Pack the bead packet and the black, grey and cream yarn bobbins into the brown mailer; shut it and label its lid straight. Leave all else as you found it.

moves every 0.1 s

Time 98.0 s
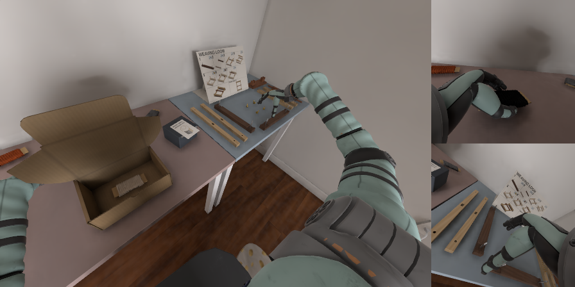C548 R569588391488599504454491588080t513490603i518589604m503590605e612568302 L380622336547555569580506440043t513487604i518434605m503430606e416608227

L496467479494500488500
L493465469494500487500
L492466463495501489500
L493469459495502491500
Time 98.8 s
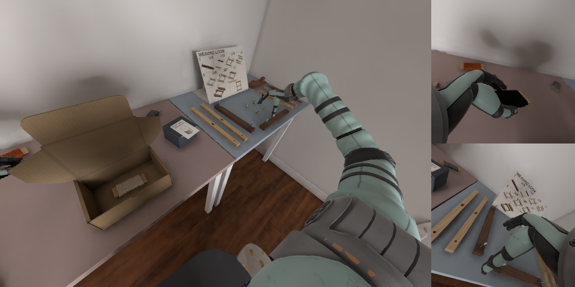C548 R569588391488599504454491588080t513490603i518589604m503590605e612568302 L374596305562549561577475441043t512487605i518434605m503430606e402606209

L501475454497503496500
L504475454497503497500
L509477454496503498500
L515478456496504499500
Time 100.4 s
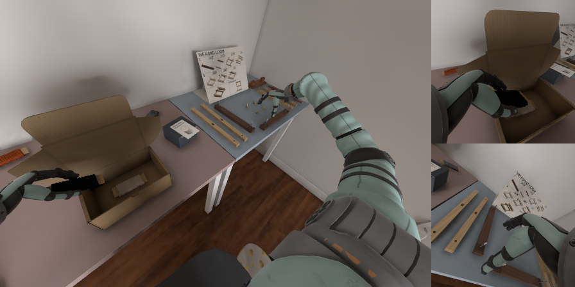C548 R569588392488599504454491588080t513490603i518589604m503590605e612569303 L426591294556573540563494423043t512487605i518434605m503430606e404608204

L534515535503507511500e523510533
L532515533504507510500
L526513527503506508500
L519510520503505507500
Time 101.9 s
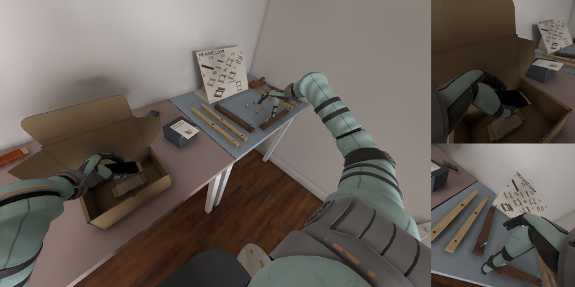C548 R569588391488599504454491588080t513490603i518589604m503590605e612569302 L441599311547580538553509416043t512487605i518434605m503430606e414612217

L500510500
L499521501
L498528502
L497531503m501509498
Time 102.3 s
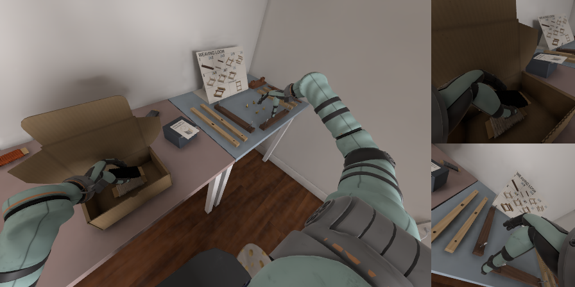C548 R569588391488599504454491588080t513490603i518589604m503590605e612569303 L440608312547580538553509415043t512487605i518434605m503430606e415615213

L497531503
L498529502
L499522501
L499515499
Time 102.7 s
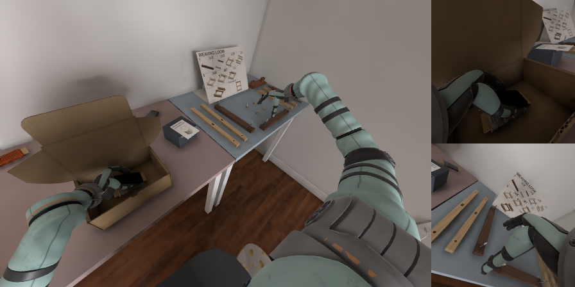C548 R569588391488599504454491588080t513490603i518589604m503590605e612569303 L438621313547579538553509415043t512487605i518434605m503430606e418617208

L498512497
L497510497t500490499i499504500m501506499
L499506498t500497500i500502500m500502500
Lt500501500i500499500m500499500
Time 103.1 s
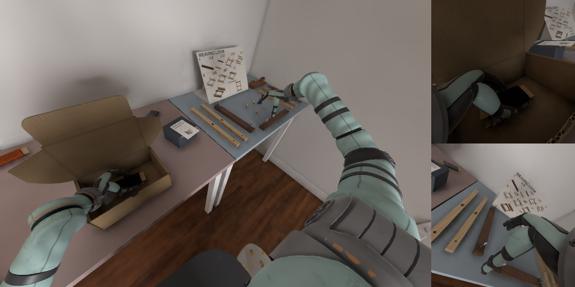C548 R569588392488599504454490588080t513490603i518589604m503590605e612569303 L436624312547579539553510416044t512488605i518434605m503429606e418618206

Lt500501500
Lt500502500i500498500m500498500
Lt500502500i500497500m500498500
Lt500507500i500493501m500495500
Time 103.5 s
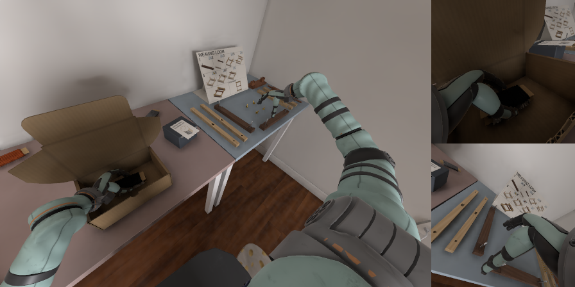C548 R569588392488599504454491588080t513490603i518589604m503590605e611569303 L436624312547579539553510416049t512490605i518432605m503426606e418618205

Lt500510499i499488500m500492499
Lt500508500i499488500m500493499
Li499490499m500495499
hold
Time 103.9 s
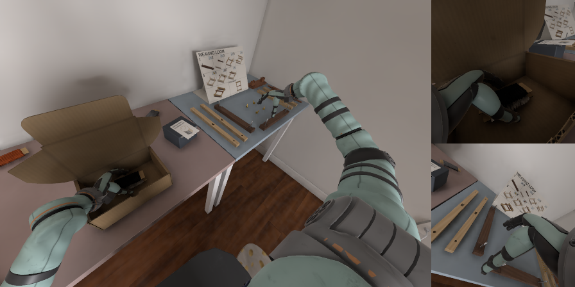C548 R569588391488599504454491588080t513490603i518589604m503590605e612569303 L437624312547580538553510416069t512499605i517418605m503418605e418618205

Li499500500m500501500
Li500504501m500504500
Li501505501m500505500
hold
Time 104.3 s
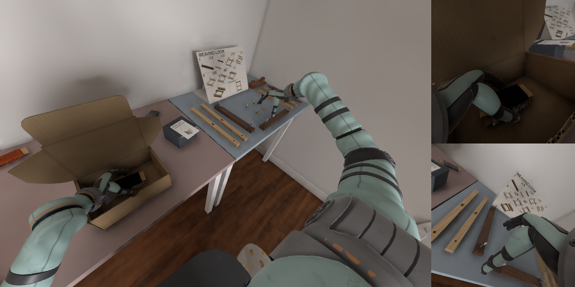C548 R569588391488599504454491588080t513490603i518589604m503590605e612569303 L437624312547580538553509416066t512499605i518421605m503422605e418618205

L501497499
L501488500
L502476500
L502465499
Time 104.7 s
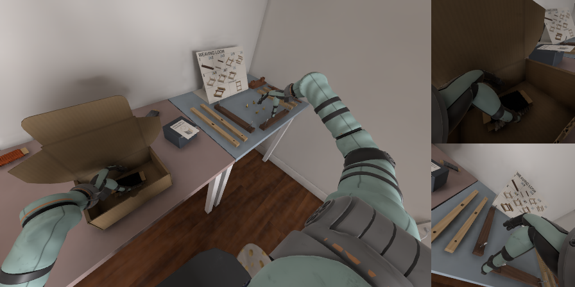C548 R569588391488599504454491588080t513490603i518589604m503590605e612569303 L437617312547579538553509416065t512499605i518422606m503422605e417617207

L501459495501501498500
L496460483503501495500
L492466469505501493500
L485475460505501493500
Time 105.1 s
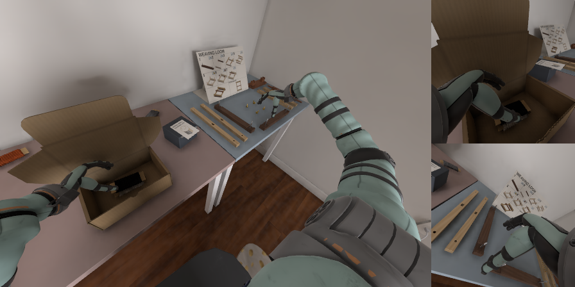C548 R569588391488599504454491588080t513490603i518589604m503590605e612569302 L434601303553573542553510416065t512499605i518422606m503422605e411614206

L479484457504500494500
L474491457503500495500
L469496460503499496500e493493454
L463500464503499496500e497493458
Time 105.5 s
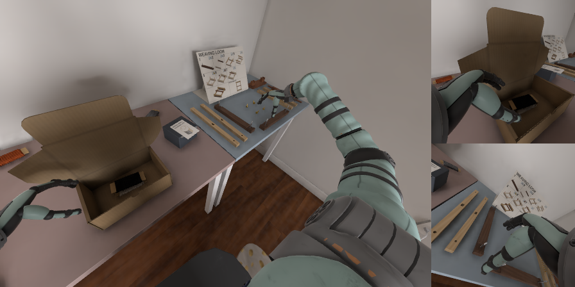C548 R569588391488599504454490588080t513490603i518589604m503590605e612569303 L421597285558567546554510417065t512499605i518422606m503422605e406611185

L459503469502498496500e498491464
L456504475502497497500e498491473
L453505479502497498500e498492482
L452505484501497498500e496493492
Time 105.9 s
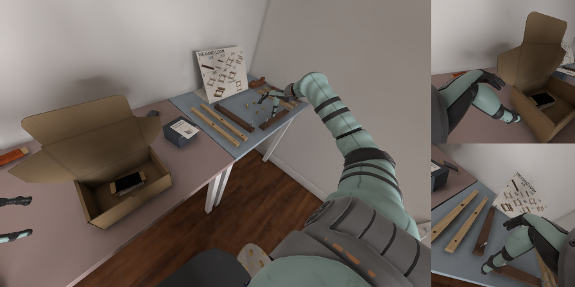C548 R569588392488599504454490588080t513490603i518589604m503590605e612569303 L400599275559563550558510419065t512499605i518422606m503422605e406607170

L451503488501496498500e493493500
L451501491501496499500e490493506
L453499493501496499500e487493510
L463497495501496499500e488494512
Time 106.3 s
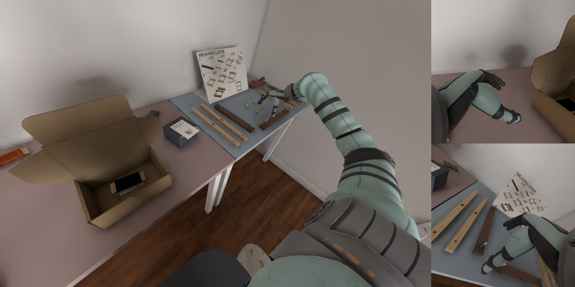C548 R569588392488599504454491588080t513490603i518589604m503590605e612569303 L379599272559560554562510422065t512499605i518422606m503422605e403604169

L475497497500497500500e491495512
L488497498e494497510
Le496500508
L501499500500499500500
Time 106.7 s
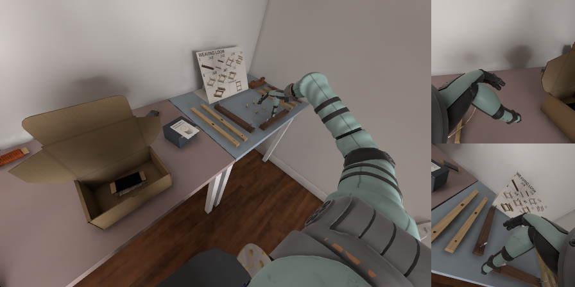C548 R569588392488599504454491588080t513490603i518589604m503590605e612569303 L374598272557560555564510423065t512499605i518422606m503422605e401602170

hold
hold
B499498504
B498493512
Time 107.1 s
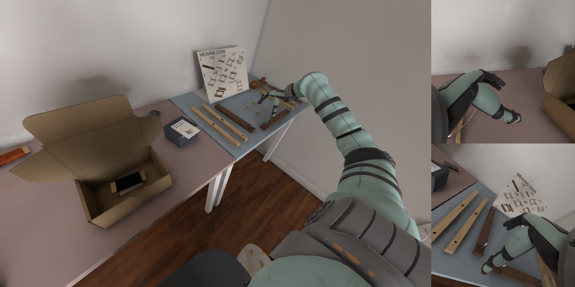C548 R569588391488599504454491588080t513490603i518589604m503590605e612569302 L374599272557560555564509424065t512499605i518422606m503422605e400602170

L503499499 B497488521
B495484530
B494479538
B493475545
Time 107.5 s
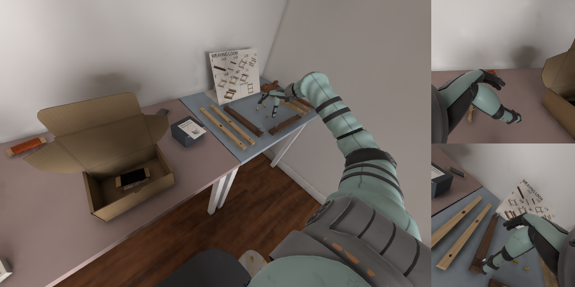C548 R569587391488599504454490588080t513490603i518589604m503590605e612568299 L374598271557560555564510424065t512499605i518422606m503422605e399602170

B493471552
B492468558
B491464564
B491461569
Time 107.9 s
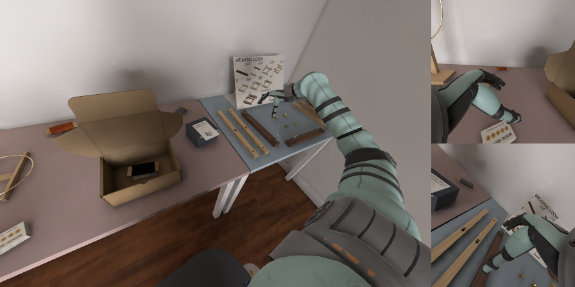C548 R569588391488599504454491588080t513490603i518589604m503590605e612568298 L374598271557560555564509424065t512499605i518422606m503422605e398602171

B490459574
B490458577
R501500498 B490456579
B489455581
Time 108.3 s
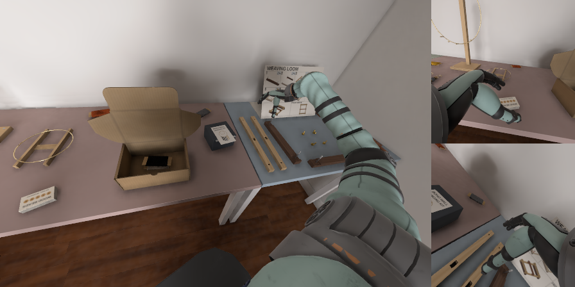C548 R569588391488599504454490588080t513490603i518589604m503590605e611568302 L374598271557560556564510424065t512499605i518422606m503422605e400602169

B488455581
B489455580
B490456579
B490458577
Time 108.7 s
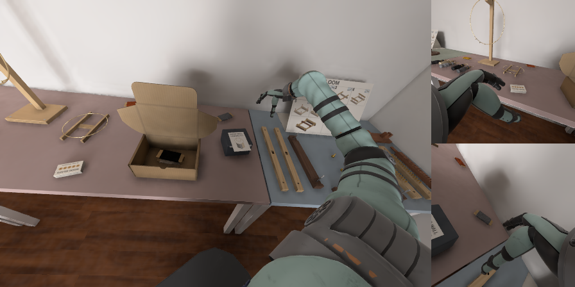C548 R567588391488599504454491588080t513490603i518589604m503590605e609568299 L371598271557561556564510424065t512499605i518422606m503422605e394603173

B490459574
B490462569
B491465563
B492468557
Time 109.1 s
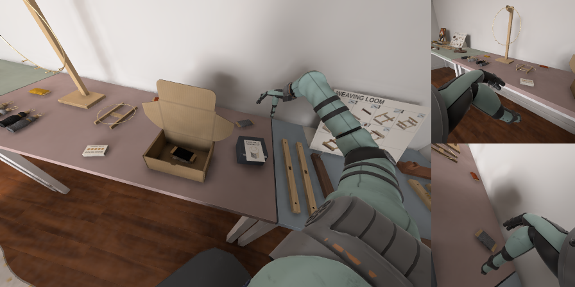C548 R567588391488599504454491588080t513490603i518589604m503590605e609568300 L371598271557561556564510424065t512499605i518422606m503422605e395603172

B492471551
B493476544
B495480536
B496485528
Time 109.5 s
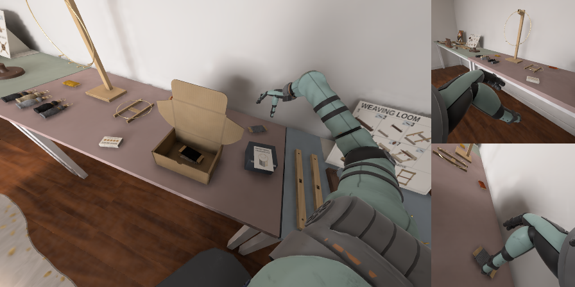C548 R567588391488599504454491588080t513490603i518589604m503590605e608568301 L371598271557561556564510424065t512499605i518422606m503422605e396603171

B497489520
B498494511
hold
hold
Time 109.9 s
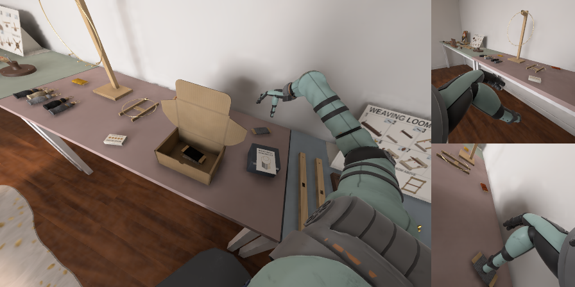C548 R567588391488599504454491588080t513490603i518589604m503590605e609568302 L371598271557561556564510424065t512499605i518422606m503422605e398602170

hold
hold
hold
R508508501499502503500t500505501i500495501m500495500
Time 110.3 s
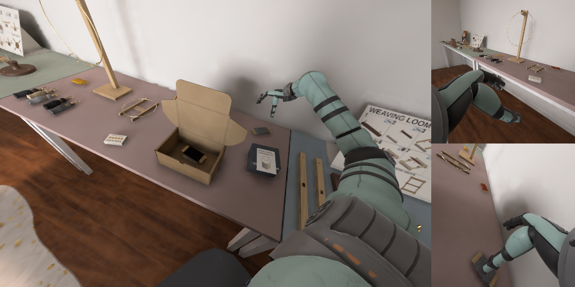C548 R567588391487599504454490589080t513490603i518589604m503590605e609568302 L372598271557561555564510424065t512499605i518422606m503422605e398602170

R515518506498505506500
R524527511497507508500i500495501m500495500
R530533514497509510500t500505501m500499500
R531537515496510511500t500511501i500493501m500497500
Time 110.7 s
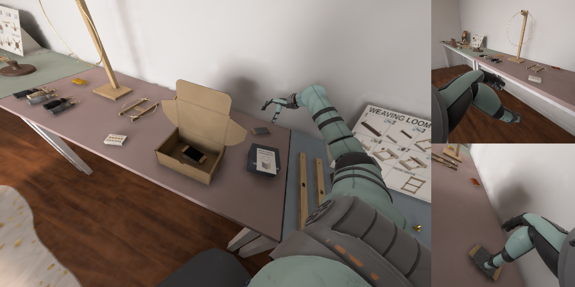C548 R578601397473596501466489594075t513496605i518583606m503584605e607575302 L372598271557561555564510424065t512499605i518422606m503422605e398602170

R527538513496510511500t500503500i500499500m500499500
R515533507497509509500t500498499m500499500
R505525501498507506500
R501513499
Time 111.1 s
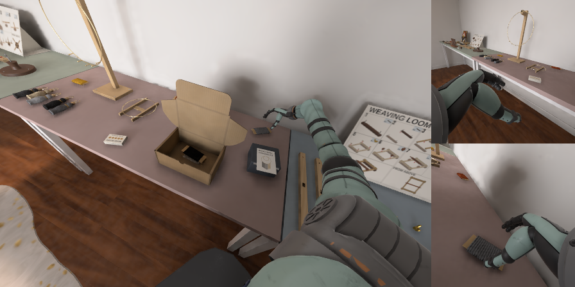C548 R584614401462593500478491597072t513498604i518582606m503583605e602581304 L372598271557561555564510424065t512499605i518422606m503422605e398602169

R500502498500501501500t500498500
hold
hold
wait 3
R499496498
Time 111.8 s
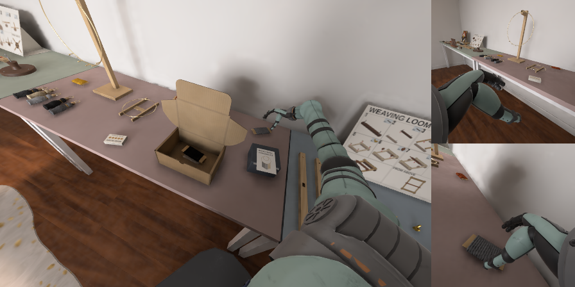C548 R584615401461592500478491597074t513496604i518582606m503583605e601582304 L372598271557561555564510424065t512499605i518422606m503422605e398602170

hold
hold
hold
R498505497
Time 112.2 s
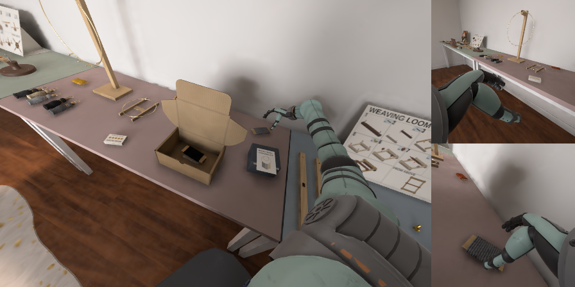C548 R584615401461592500478491597074t513496604i518582606m503583605e601582305 L372598271557561555564510424065t512499605i518422606m503422605e398602170

R496512497
R495516497
R495516497
R495516497501501500500
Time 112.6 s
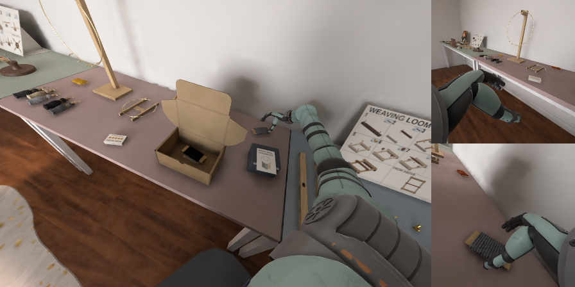C548 R582622401461592500478491597074t513496604i518582606m503583605e599585304 L372598271557561555564510424065t512499605i518422606m503422605e398602170

R495516497t500504500i500498500m500497500
R495515496t500509500i500493500m500491500
R496512497t500512500i500489500m500488500
R497506497t500512500i500490500m500488500
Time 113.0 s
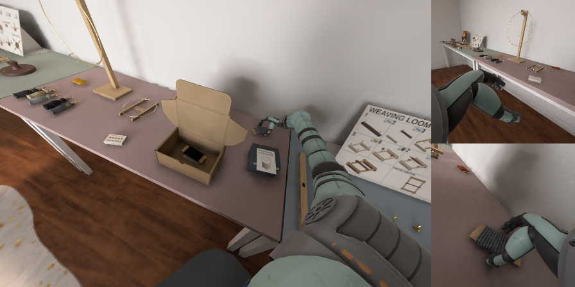C548 R580629401461592501479490597059t513504604i518575606m504575605e597589304 L372598271557561555564510424065t512499605i518422606m503422605e398602170

R498501497t500512500i500490500m500488500
Rt499502500i500501500m500499500
Rt499506500i500498500m500500499
Rt499511499i500496499m500499499
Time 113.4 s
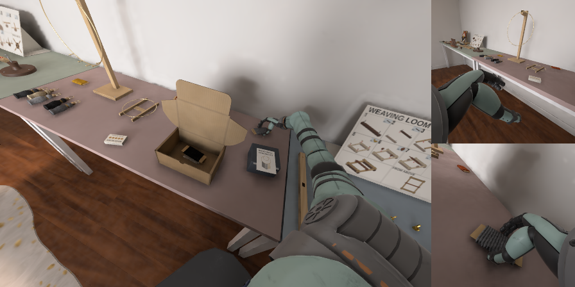C548 R580629401461592501479490597049t514508605i518570606m504569605e597589305 L372598272557561556564510424065t512499605i518422606m503422605e398603170

Rt500514499i500493499m500497499
Rm500497500
Rt499514499i500493500m500495500
hold
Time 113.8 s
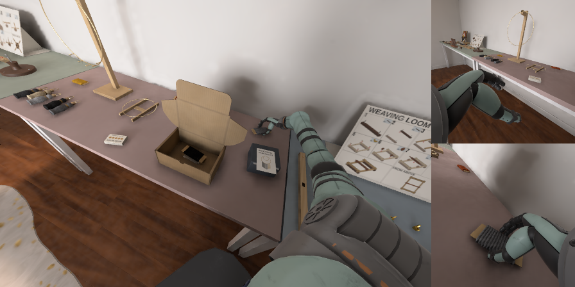C548 R580629401461592501479490597046t514510605i518568605m504568605e597589305 L372598272557561556564510424065t512499605i518422606m503422605e398603170

Ri500492499
R500498498m500495499
R500490498
R499478497501501500500
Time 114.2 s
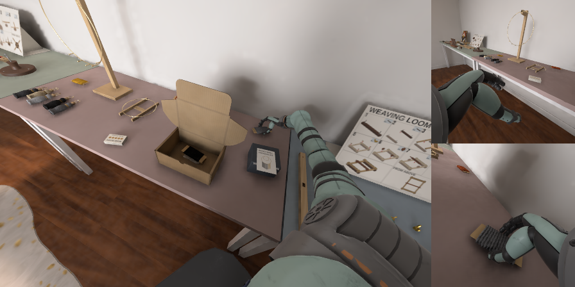C548 R580627401461592501479490597045t513510605i518568605m503568605e597588304 L372598271557561555564509424065t512499605i518422606m503422605e398602169

R499467496500504504500
R498460495500508508500
R495455493500510511500
R491452490499511513500t501514498
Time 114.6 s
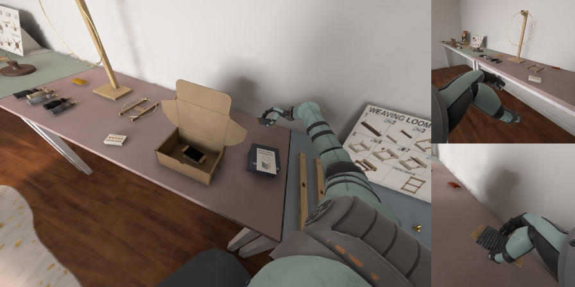C548 R578612400453588505490489599045t513510605i518568605m503568605e604584300 L372598271557561555564510424065t512499605i518422606m503422605e398602170

R487452488499512514500
R485452487499512513500
R483452485499511513500
R482453484499511513500e507490496
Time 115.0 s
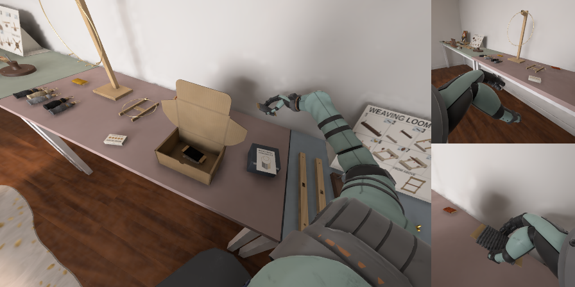C548 R571588395437576515513491599045t513510604i518568605m503568605e612577294 L372598271557561555564510424065t512499605i518422606m503422605e398602170

R482453484499511513500
R481454485499511512500
R481454485499510512500
R482456485499510512500t502514498
